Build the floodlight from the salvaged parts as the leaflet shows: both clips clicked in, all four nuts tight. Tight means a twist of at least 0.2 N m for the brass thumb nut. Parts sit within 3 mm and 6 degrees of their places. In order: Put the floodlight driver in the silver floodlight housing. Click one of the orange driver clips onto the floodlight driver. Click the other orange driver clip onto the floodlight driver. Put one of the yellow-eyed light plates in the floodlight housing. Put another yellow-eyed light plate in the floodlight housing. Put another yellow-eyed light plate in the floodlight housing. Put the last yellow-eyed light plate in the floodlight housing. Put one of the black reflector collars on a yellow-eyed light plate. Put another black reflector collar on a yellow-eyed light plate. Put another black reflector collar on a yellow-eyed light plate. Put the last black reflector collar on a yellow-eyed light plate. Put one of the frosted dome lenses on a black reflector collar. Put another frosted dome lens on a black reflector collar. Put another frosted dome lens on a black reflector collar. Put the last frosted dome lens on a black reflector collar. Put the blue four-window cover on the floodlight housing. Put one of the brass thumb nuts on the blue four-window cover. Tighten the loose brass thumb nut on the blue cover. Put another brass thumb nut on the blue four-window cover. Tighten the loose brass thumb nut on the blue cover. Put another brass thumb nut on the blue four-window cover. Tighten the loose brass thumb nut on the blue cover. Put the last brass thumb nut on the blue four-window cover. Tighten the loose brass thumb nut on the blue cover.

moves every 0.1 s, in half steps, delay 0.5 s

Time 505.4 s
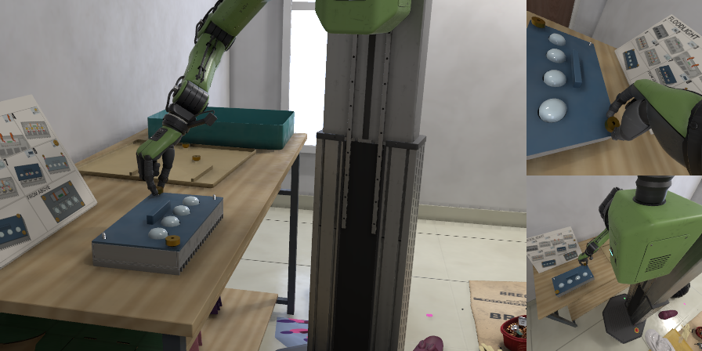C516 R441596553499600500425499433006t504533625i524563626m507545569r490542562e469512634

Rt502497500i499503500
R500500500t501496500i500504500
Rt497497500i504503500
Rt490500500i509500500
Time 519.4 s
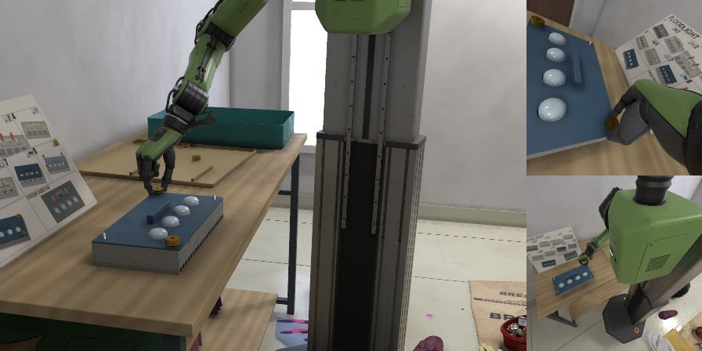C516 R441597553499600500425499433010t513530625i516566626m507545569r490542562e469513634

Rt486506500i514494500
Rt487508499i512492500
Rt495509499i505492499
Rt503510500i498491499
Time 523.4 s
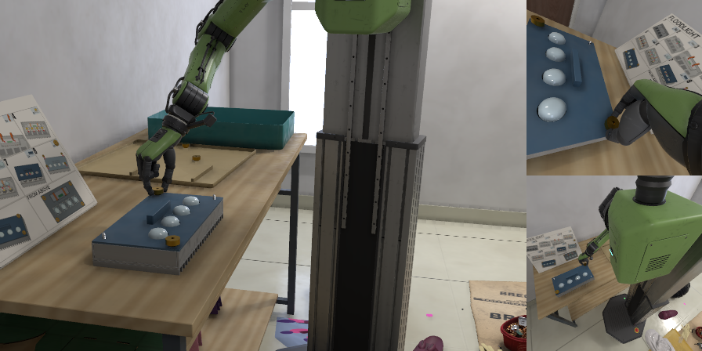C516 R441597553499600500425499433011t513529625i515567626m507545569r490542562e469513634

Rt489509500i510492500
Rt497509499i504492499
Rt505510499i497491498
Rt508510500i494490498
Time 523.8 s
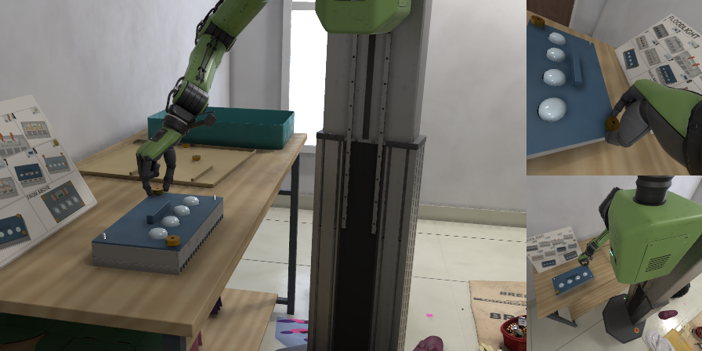C516 R441597553499600500425499433016t508526625i521570626m507545569r490542562e469513634

Rt509506500i495493498
Ri495494498
Rt509505499i495494498
Rt510505499i495494498
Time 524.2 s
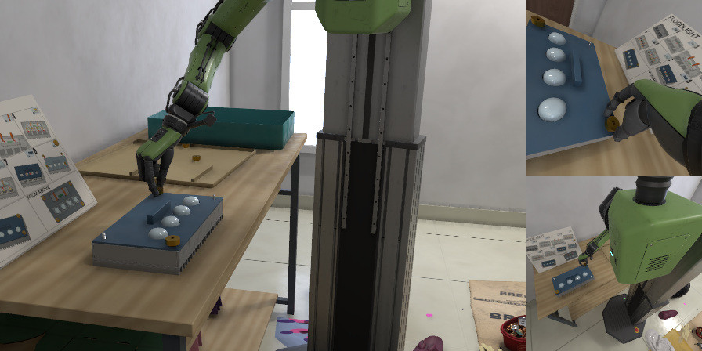C516 R441597553499600500425499433001t499536624i530560625m507545569r490542562e469513634

Rt511505498i494494497
Rt512506498i494494497
Rt512508498i494493498
Ri495492498
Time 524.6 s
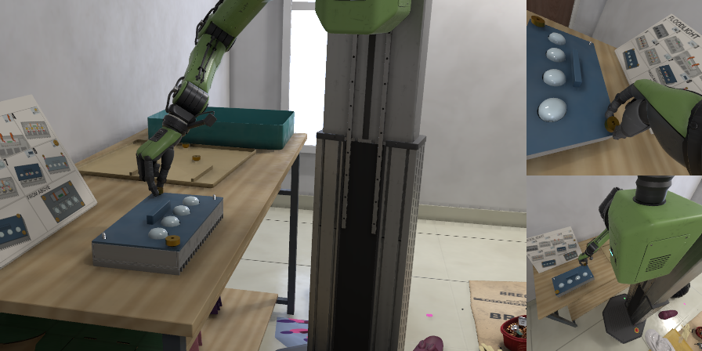C516 R441597553499600500425499433003t501535625i527561626m507545569r490542562e469513634

Rt509510498i496491498
Rt503499499i496500499
Rt501496499i498503499
Rt501496500i500504500
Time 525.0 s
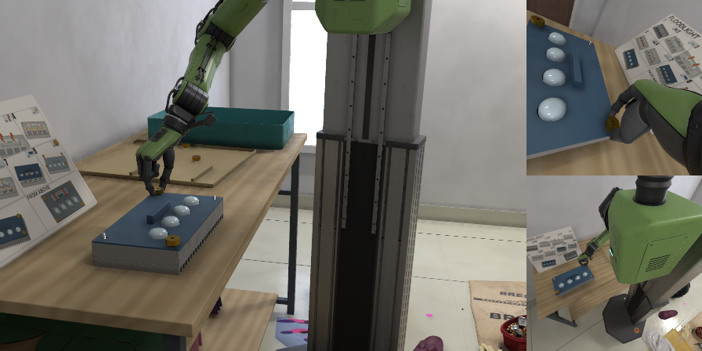C516 R440597553499600500425499433009t508531625i520566626m507545569r490542562e469513634

Rt497497500i504503500
Rt491501500i510500500
Rt486505500i514495500
Rt486508499i512492500
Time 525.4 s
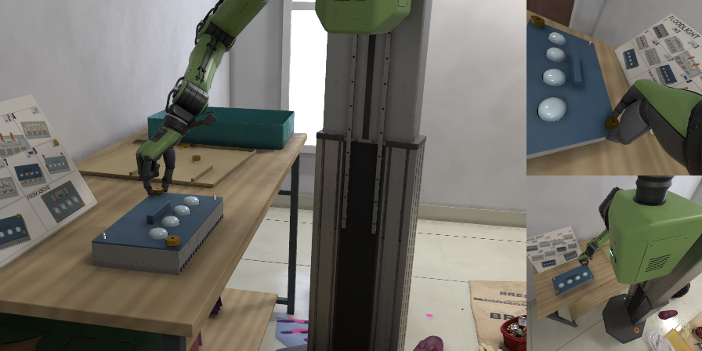C516 R441597553499600500425499433013t513528625i515568626m507545569r490542562e469513634

Rt493508500i506492500
Rt501509500i499491499
Rt508510500i495490498
Rt508510500i494491498
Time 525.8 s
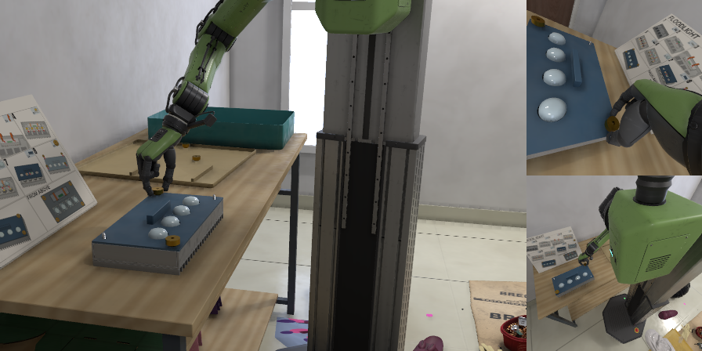C516 R441597553499600500425499433014t505527625i525569626m507545569r490542562e469513634

Rt508506500i495493498
Rt508505500i496494498
Rt509505500i496494498
Rt509505499
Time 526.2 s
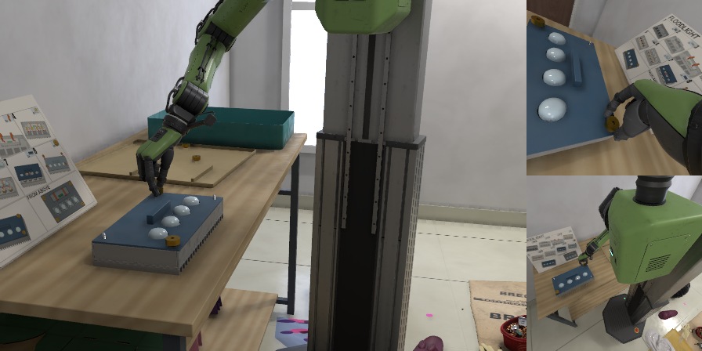C516 R441597553499600500425499433001t499536625i529560626m507545569r490542562e469513634

Rt509506499i496494497
Rt509506498i496494497
Ri495493497
Rt509507499i496493498
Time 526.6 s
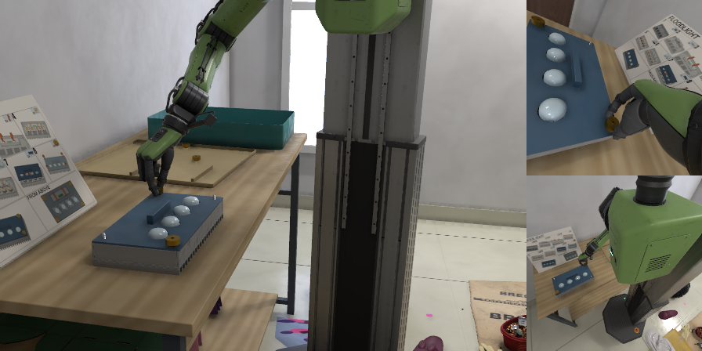C516 R441597553499600500425499433003t501535625i527561626m507545569r490542562e469513634

Rt508508499
Rt500498500i501502500
Rt498496500i502504500
Rt497497500i503503500
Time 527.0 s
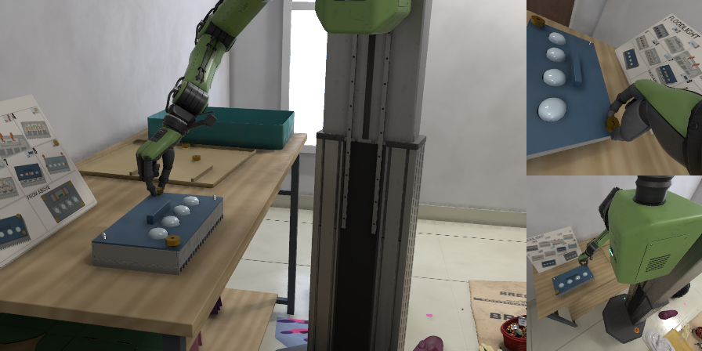C516 R441597553499600500425499433007t505532625i524564626m507545569r490542562e469513634

Rt495500500i504500500
Rt494503500i506497500
Rt493505499i506495499
Rt497506499i504495499
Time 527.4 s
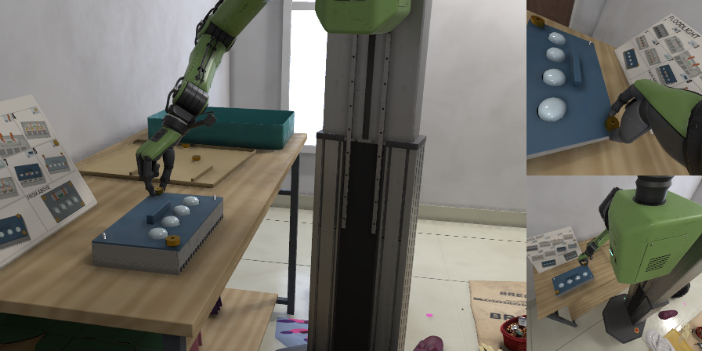C516 R441597553499600500425499433011t505530625i523567626m507545569r490542562e469513634

Rt501507500i499494499
Rt506509500i495491499
Rt509510500i494490498
Rt509506500i496493498
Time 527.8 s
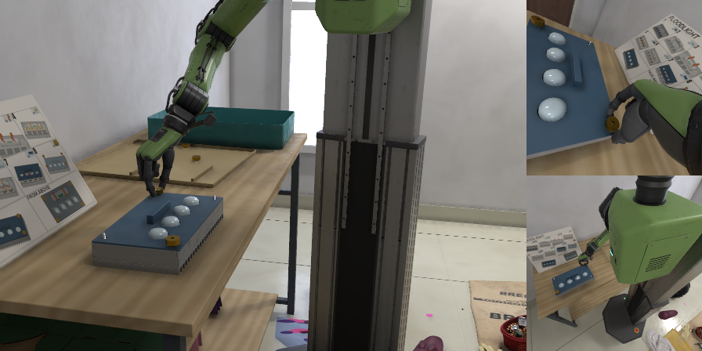C516 R441597553499600500425499433009t498531625i530565626m507545569r490542562e469513634

hold
hold
Ri496494498
hold
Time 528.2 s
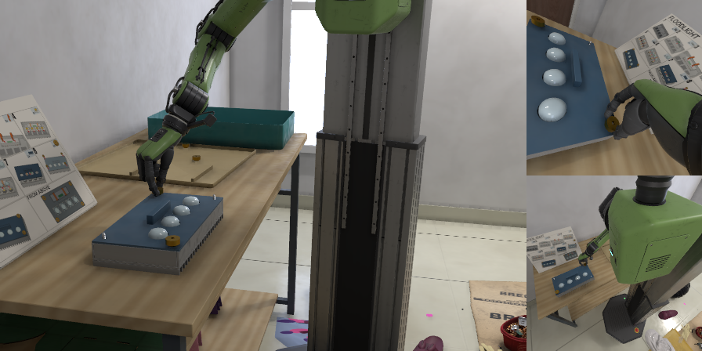C516 R441597553499600500425499433001t500537625i529560626m507545569r490542562e469513634

Rt508506500
hold
hold
hold
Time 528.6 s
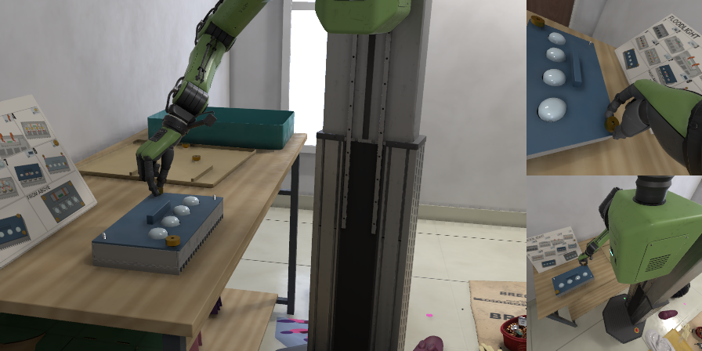C516 R441597553499600500425499433001t501536625i528560626m507545569r490542562e469513634

Rt505508499
Rt501503499i501497499
Rt496498500i503502500
Rt497497500i503503500
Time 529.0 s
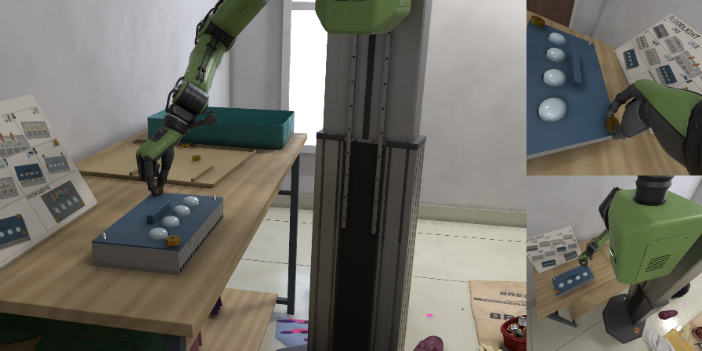C516 R441597553499600500425499433003t501535625i527561626m507545569r490542562e469513634

Rt501494500i498506500
Rt508493500i492507500
Rt513493500i487506500
Rt501500500i499500500
Rt501500500i500499500m500500501
Rt507497499i496500499m500499505r500498504
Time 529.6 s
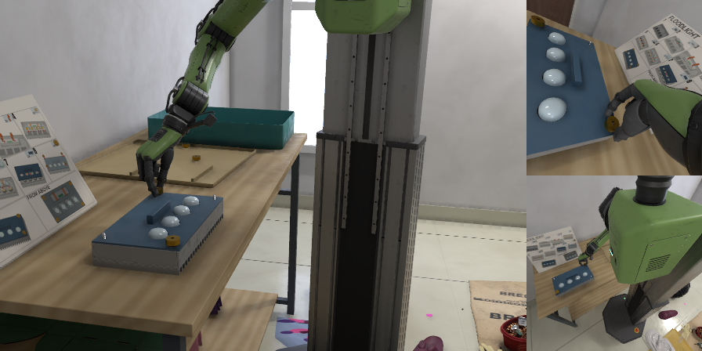C516 R441597553499600500425499433007t499532625i529565626m507545569r490542562e469513634

hold
Ri495501500
Rt502506500i498498500
Rt501505500i499497500
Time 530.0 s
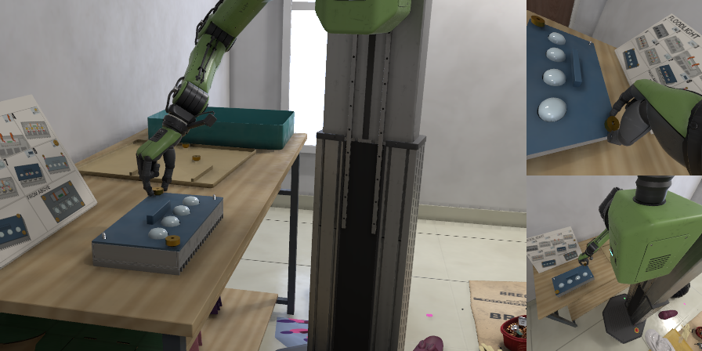C516 R441597553499600500425499433013t505528625i523569626m507545569r490542562e469513634

Rt500505500i499495500
Rt500499500i500496500
Rt500503499i500497499
Rt501508498i501494498m500500498r500500498
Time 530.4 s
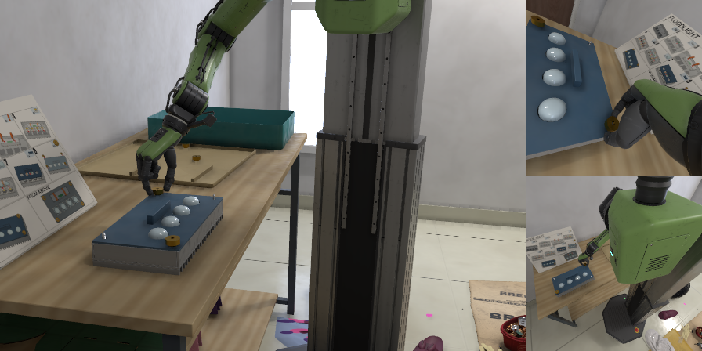C516 R441597553499600500425499433016t515526624i516569625m507544574r490540566e469513634

Rt501510498i501493498m500500497r500500497
Rm500500497
Ri501493498m500500497r500500497
Rm500500497r500500497
Rt501508498m500500497
Rm500500497r500500497
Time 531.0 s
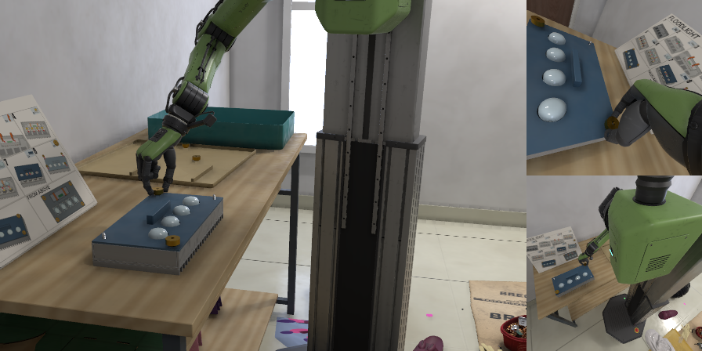C516 R441597553499600500425499433011t515529624i515567625m507544572r490540564e469513634

hold
Rm500500497r500501497
hold
Rm500500497r500501498
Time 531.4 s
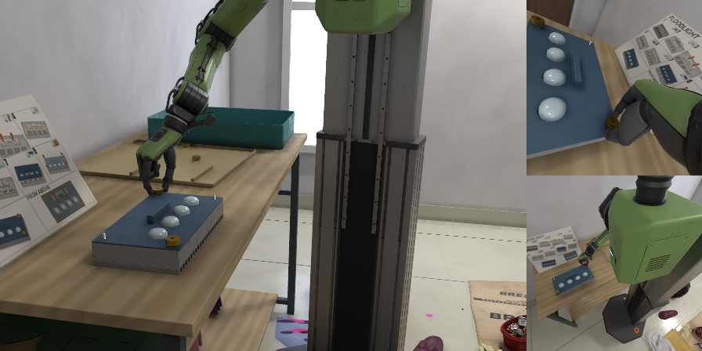C516 R441597553499600500425499433010t515530624i515567625m507544568r490540561e469513634

hold
hold
Rm500501499r500502499
hold
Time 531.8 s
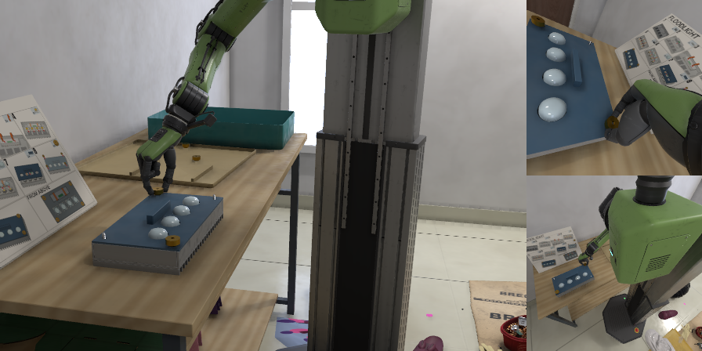C516 R441597553499600500425499433010t515530624i515567625m507544565r490541557e469513634

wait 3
R501500498
hold
hold
Rm500500501r500500501
Rt500498500i500502500m500500502
Rt500495500i501505500m500500503r500499502
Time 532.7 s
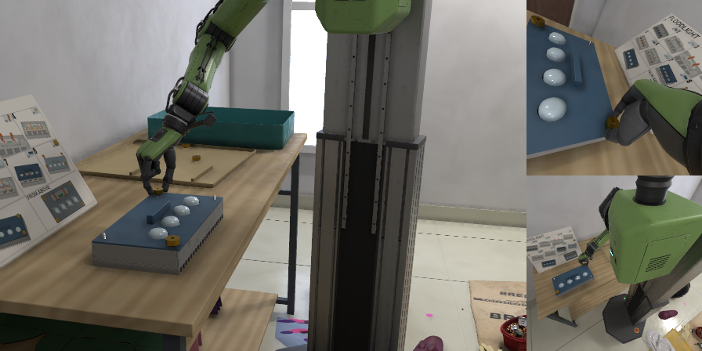C516 R441597553499600500425499433011t515530624i515567625m507545563r490544555e469513634

R499498497t495496500i505504500r500499502
Rt489500500i510500500m500500502r500499502
R500500500t485505500i514495500m500500502r500500502
Rt487508500i512492500r500500502
Rt495509500i506492500
Rt503510500i498491499m500500501
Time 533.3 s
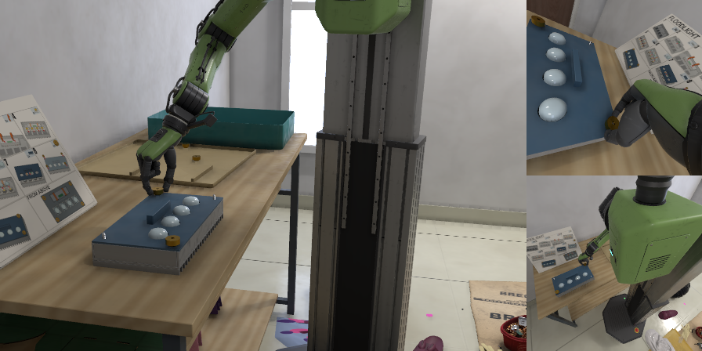C516 R441597553499600500425499433017t514526624i517571625m507545565r490543557e469513634

Rt508511499i494490498r500500501
Rt509507500i494493498m500500501
Rt509506499
Rt509506499i495495498
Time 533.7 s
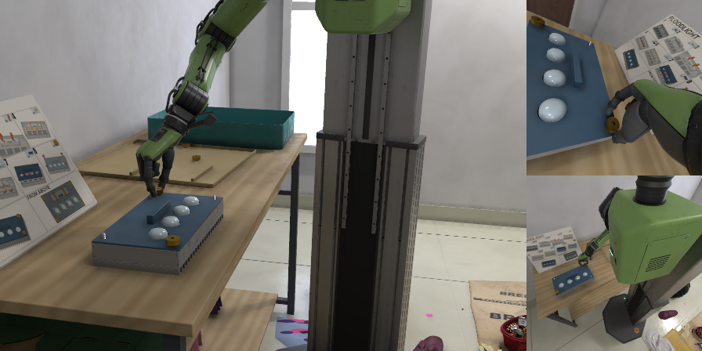C516 R441597553499600500425499433007t498532625i532563625m507545567r490542560e469513634

Rt510506499i495495498m500500501
Rt511506498i494495497
Rt512507497i493495497
Rt512508497i493494497
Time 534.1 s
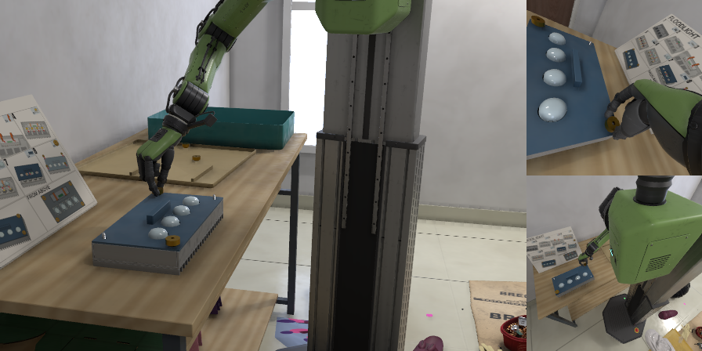C516 R441597553499600500425499433002t501535625i528560625m507545568r490542561e469513634

Rt512509497i494493497
Rt510510497i497492498
Rt506500500i498501500
Rt504498500i498504500r500500501
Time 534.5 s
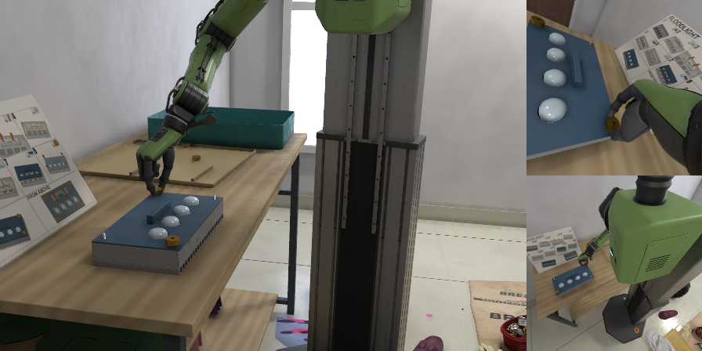C516 R441597553499600500425499433008t506531624i522564625m507545569r490542561e469513634

Rt503496500i498505500
Rt499497500i501504500
Rt492499500i508501500
Rt485504500i514496500
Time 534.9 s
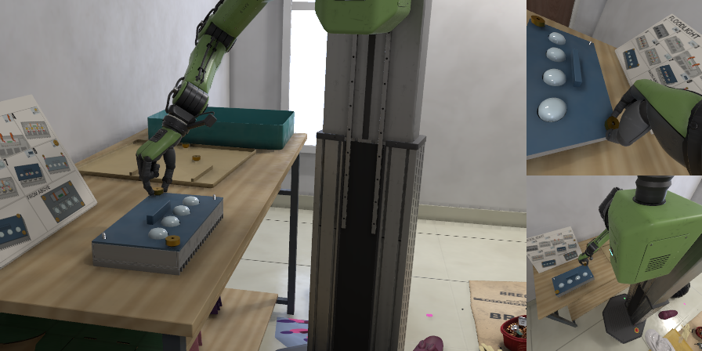C516 R441597553499600500425499433011t513529624i516566625m507545569r490542561e469513634

Rt484508500i515492500
Rt490509500i509492500
Rt499510499i501492499
Rt507511499i495490498
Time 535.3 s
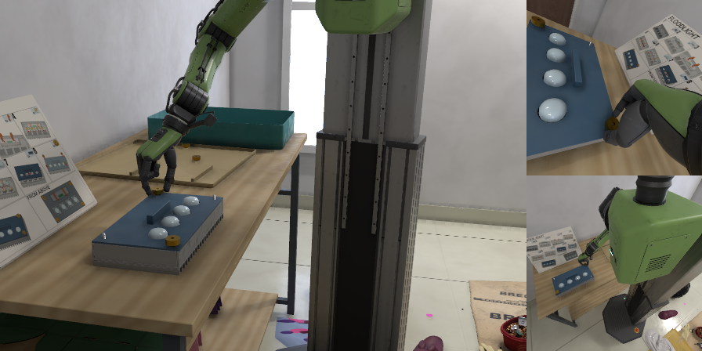C516 R441597553499600500425499433018t513525625i517571625m507545569r490543561e469513634

Rt509510499i494490498
Rt509506500i496494499
Rt509505499i496495498
Rt510505499i495495498
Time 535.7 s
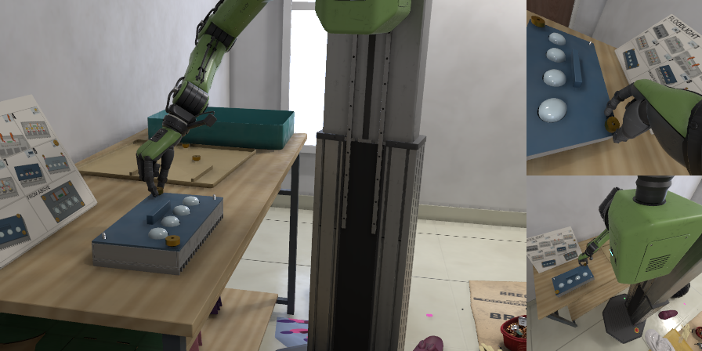C516 R441597553499600500425499433004t498534625i531562625m507545569r490543561e469513634

R501500498t511505498i494496497
Rt512505498i493496497
Rt514506498i493496498
Rt514507498i493494498
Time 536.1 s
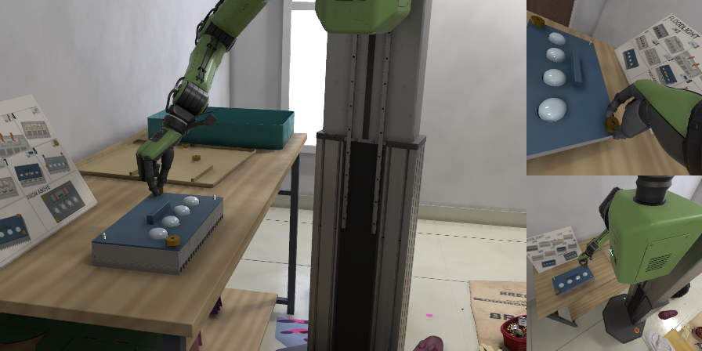C516 R441597553499600500425499433002t501535625i528560625m507545569r490543561e469513634

Rt514509498i495493498
hold
Rt509499500i498503500
Rt508496500i498506500
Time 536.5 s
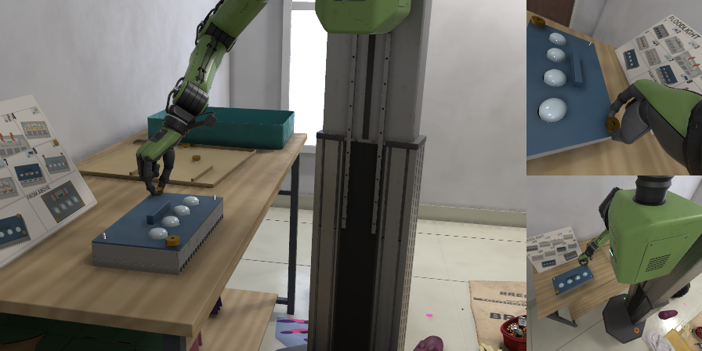C516 R441597552499600500426499433007t504532624i521564624m507545569r490543561e469513634

Rt506496500
Rt496498500i505503500
Rt488502500i512498500
Rt483506500i515494500
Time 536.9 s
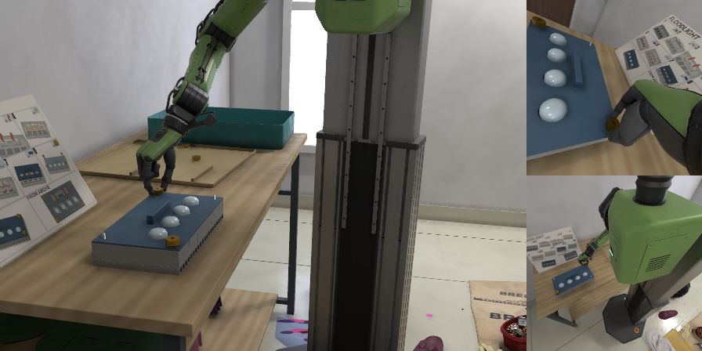C516 R441597552499600500426499433011t510529624i516566625m507545569r490543561e469513634

Rt487509500i512492500
Rt495509500i504492500
Rt504510500i497491499
Rt509510499i494490497
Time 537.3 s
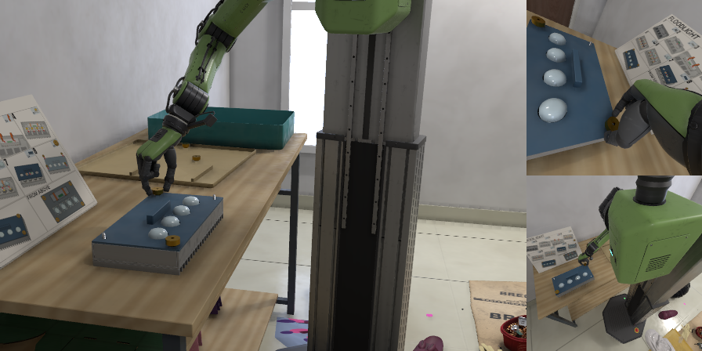C516 R441597552499600500425499433017t510526624i521571625m507545569r490543561e469513634

Rt510507500i496493498
Ri496495498
Rt510505499i496496498
Rt511505499i495496498
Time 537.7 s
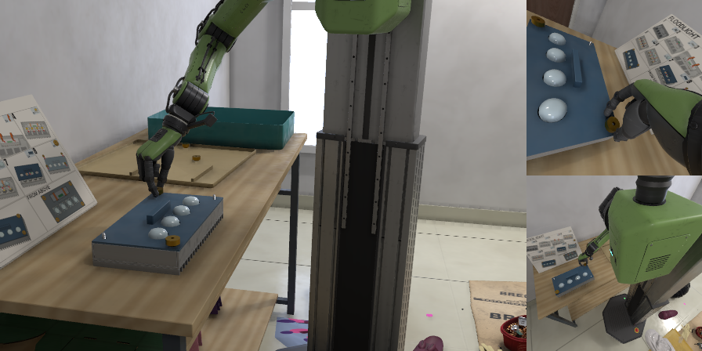C516 R441597553499600500425499433002t499535625i530561625m507545569r490543561e469513634

Rt513505498i494496498
Rt514506498i493496498
Rt515507498i492495498
Rt514508498i493494498
Rt512510498
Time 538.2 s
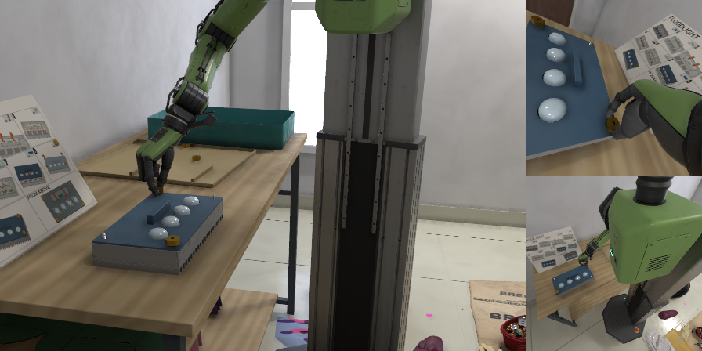C516 R441597553499600500425499433002t501535624i527560624m507545569r490543561e469513634

Rt509509498
Rt508504499i499498499
Rt508497500i499504500
Rt508496500i499506500
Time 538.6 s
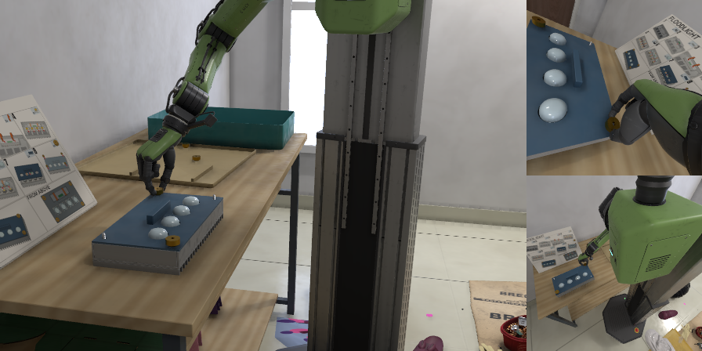C516 R441597552499600500426499433009t507531624i519565625m507545569r490543561e469513634

Rt504497500i499504500
Rt500498500
Ri501501500
Rt499499500
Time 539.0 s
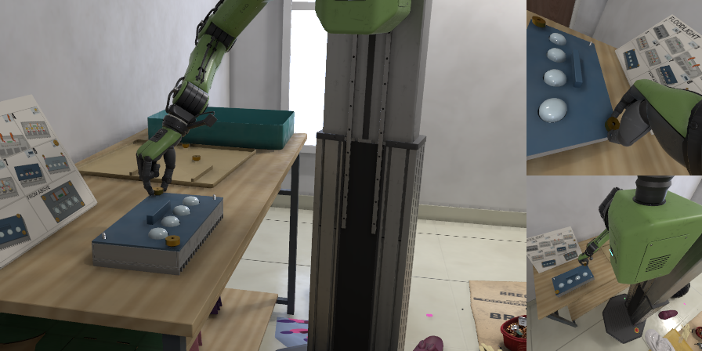C516 R441597553499600500426499433013t512528624i515567625m507545569r490543561e469513634

Ri500499500m500500501
Rt499498500m499499504r500498503
Rm499499505r500498504
R500498500i500499500r500498504
R500492500500502500500t500504500i500497500m500500501r500500501
R500484500501504498500t500500501i500499500m500500501r500500501
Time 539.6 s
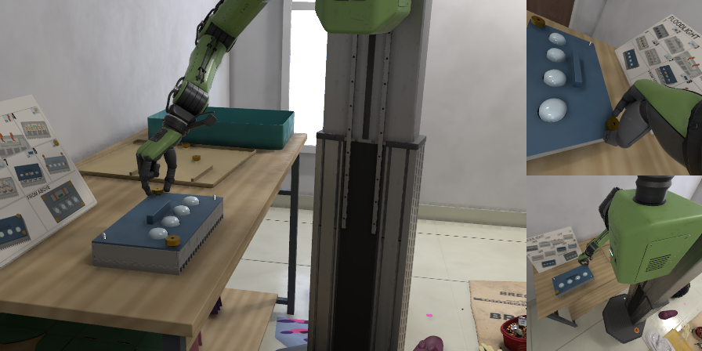C516 R441597552499600500425499433018t516525624i515572625m507545569r490543561e469513634

R499478502t500503500i500497500m501500500
R499478502500498500500t500498500i500500501m500500501
R497486501
Ri500501500
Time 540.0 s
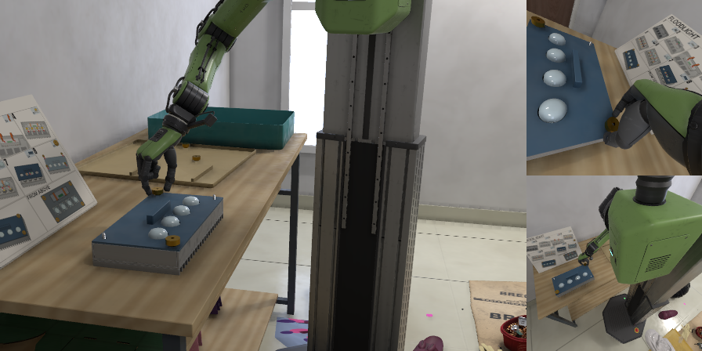C516 R441596552499600500425499434018t515524624i515570625m506544574r490540566e469513634

hold
R502498501500500500500
hold
R500500500
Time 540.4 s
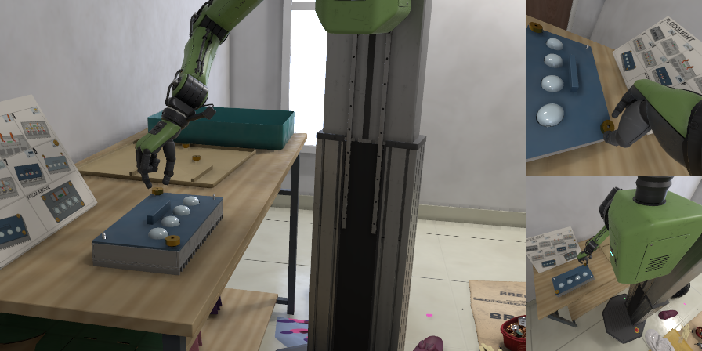C516 R440592553500600500425500434017t515525624i515570626m506543574r490540566e464507634

hold
Rt500497501i500504501m500500503
Rt500487502i500514502m499501517
Rt500477501i503523501m498519539
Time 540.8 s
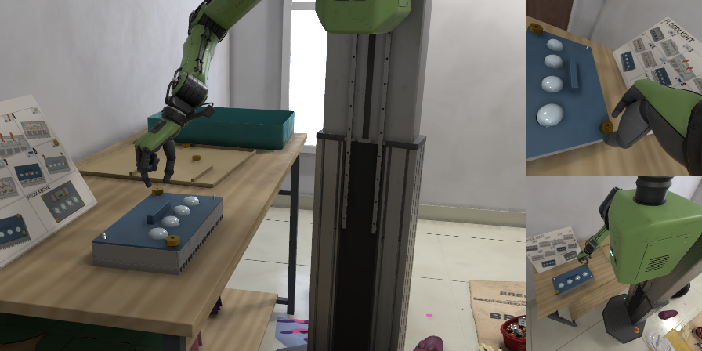C516 R440592553500600500425500434018t515524624i515570625m506544575r490540566e463507634

Rt501473499i507528498m499550545
Rt501480498i505516499m499559531
Rt500486497i505509498m502543510
Ri503505499
Ri502505499m502506499
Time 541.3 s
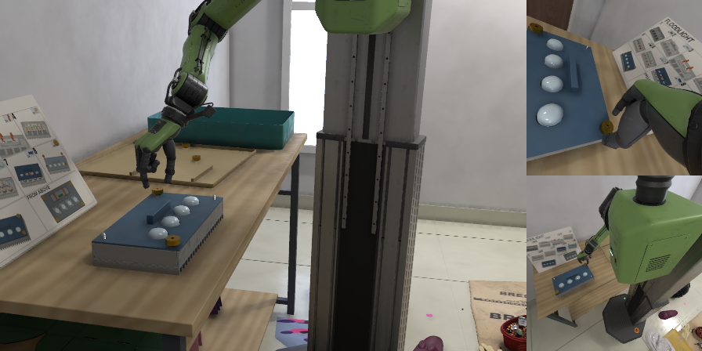C516 R440592553500600500425500434038t515512626i516584627m505545595r490540566e463507634

hold
Rt500502501i500495501m500496500
Rt500511501i500487501m500488500
Rt500511501m500488500
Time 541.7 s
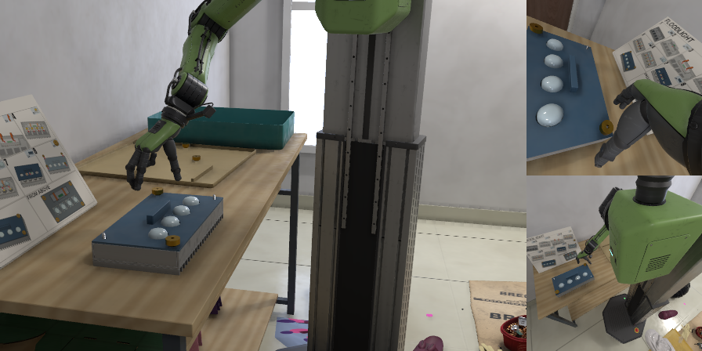C516 R440592553500600500425500434096t515490624i523603625m506604625r490540566e463507634

Rt500512501m500488500
Ri501493499m500488500
Ri500490500m500488500
Rt500503498i500489500m500488500
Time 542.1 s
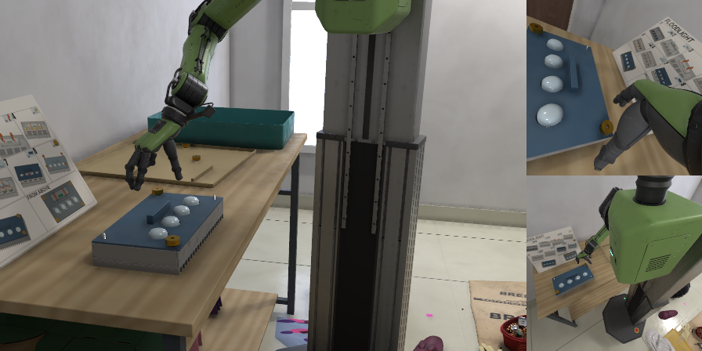C516 R440592553500600500425500434093t515491624i523598627m506600625r490540566e463507634

Rt500507499i500489500m500488500
Rt500509500i500489500m500490500
Rt500511500i500495500m500495500
Rt500511500i500495500m500497500
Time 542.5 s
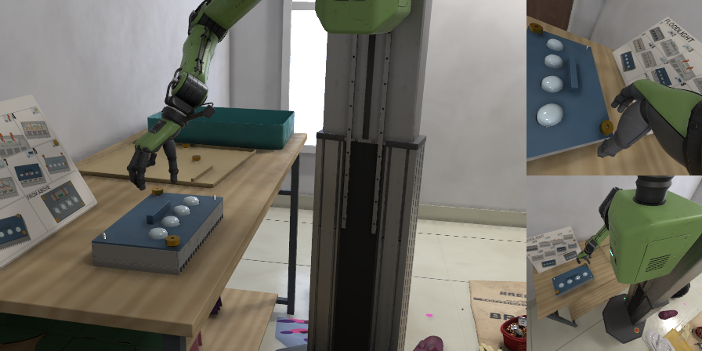C516 R440592553500600500425500434067t515504625i524586626m506584625r490540566e463507634

Rt500510500m500499500
Rt500502499i500496499m500497499r500500499
Rt500501500i500499500m499500500r500499500
R501500498500498500500t500502500i500499500m500499500r500500499
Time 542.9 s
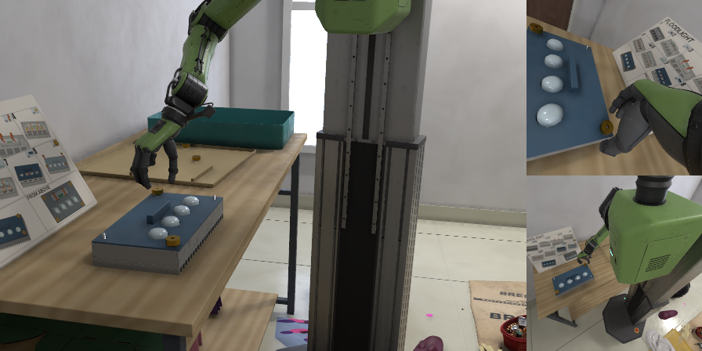C516 R440592553500600500425500434045t515513625i524573626m506572625r490540566e463507634

R501508498499488502500t500508499i500498500m500498500r500500498
R502518501498474503500t500502500i500501500m500501500r500501500
R502522501495466504500r500500501
R503522499494466506500
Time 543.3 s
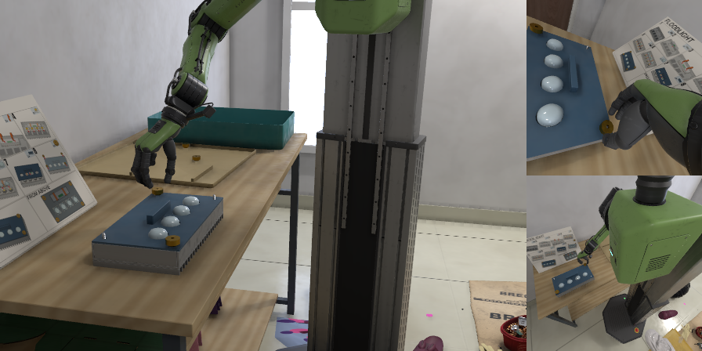C516 R440592553500600500425500434035t515520624i524570625m506570625r490540566e463507634

R503514499497478505500
hold
hold
Rt500504500i500496500m500497500
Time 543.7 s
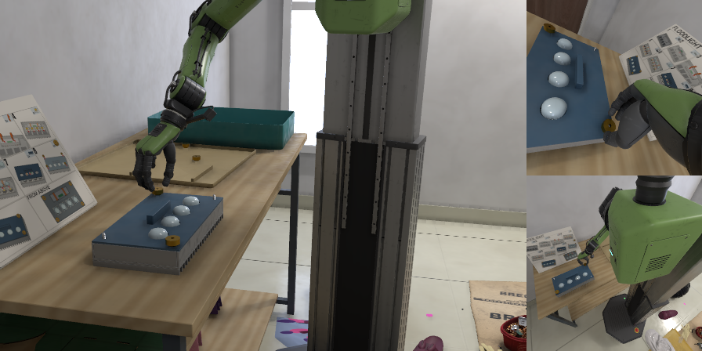C516 R440595553498600498437497423032t515524624i524570625m506570625r490540565e464507634

Rt500505500i500495500m500496500
Rt500505500i500494500m500496500
Rt500504500i500494500m500496500
Rt500499500i500494500m500496500
R500500500t500499500i500494500m500496500
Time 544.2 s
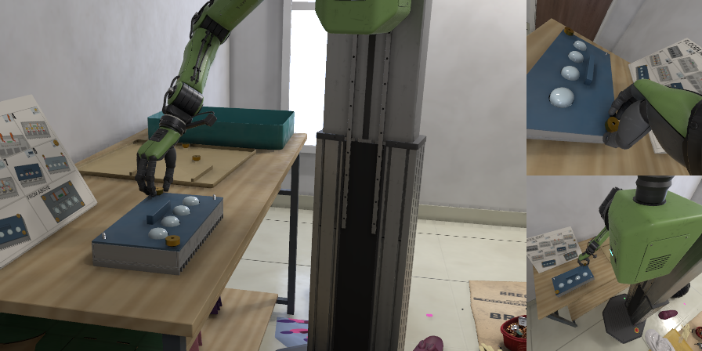C516 R441597552496600496445495417033t515523624i524571626m506571625r490540566e465508635

Rt500502499i500498499m501500500
Rt501514497i499493498m500496498r500500499
Rt502526491i498488495m500490495r500500497
Rt503534486i497482493m499485493
